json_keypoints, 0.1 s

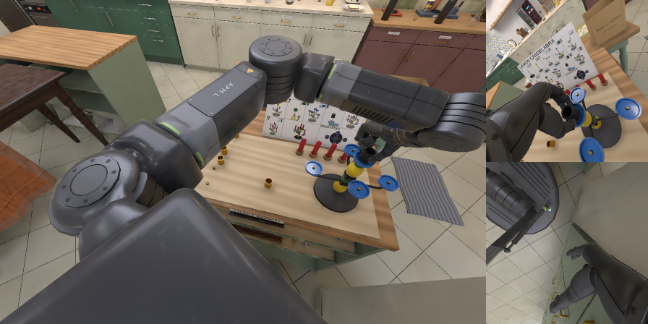R 38 -297 734, -86 -17 -48, 50 -9 -86, 96, tips 15 -12 123, 24 105 124, 6 106 125, -10 40 66, -21 39 60. L 513 18 1075, 0 0 -100, -75 -66 0, 24, tips 15 -27 124, 24 -67 125, 6 -65 124, -10 -40 62, -21 -40 56. Base. Head 44 53. Camera 44 49 1457, 43 42 -80, 69 -72 0
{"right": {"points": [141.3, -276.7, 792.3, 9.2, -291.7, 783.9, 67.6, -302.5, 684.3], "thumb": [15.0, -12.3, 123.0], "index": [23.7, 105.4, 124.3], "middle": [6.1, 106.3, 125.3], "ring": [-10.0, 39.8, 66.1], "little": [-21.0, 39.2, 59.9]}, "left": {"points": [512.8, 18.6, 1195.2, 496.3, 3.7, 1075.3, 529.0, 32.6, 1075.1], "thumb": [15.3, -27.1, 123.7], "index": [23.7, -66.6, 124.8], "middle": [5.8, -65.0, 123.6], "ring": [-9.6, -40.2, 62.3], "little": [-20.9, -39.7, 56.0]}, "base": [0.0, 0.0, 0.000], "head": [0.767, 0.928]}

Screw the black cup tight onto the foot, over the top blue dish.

{"right": {"points": [141.3, -276.4, 792.4, 9.1, -291.4, 784.2, 67.5, -302.2, 684.5], "thumb": [14.9, -12.0, 123.1], "index": [23.1, 105.6, 124.3], "middle": [5.9, 106.3, 125.3], "ring": [-10.0, 39.8, 65.9], "little": [-21.6, 39.3, 60.5]}, "left": {"points": [514.1, 21.4, 1195.8, 498.9, 17.1, 1076.0, 526.9, 24.2, 1075.6], "thumb": [17.3, -50.1, 116.7], "index": [21.7, -53.6, 121.8], "middle": [5.7, -56.0, 120.7], "ring": [-9.6, -40.2, 59.3], "little": [-20.9, -39.7, 54.0]}, "base": [-0.1, 0.2, 0.000]}
